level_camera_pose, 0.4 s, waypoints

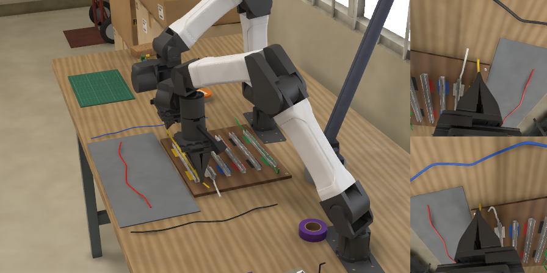R -124 822 1650, -2 100 7, 95 0 33, 0. L -29 824 1372, 2 100 -5, -95 0 -32, 0. Camera 862, -1 46 89, 100 2 0
R469705663498600507595500533000 L493706593502600495405500468000

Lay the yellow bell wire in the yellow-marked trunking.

R469707663498600506595500533000 L493707593
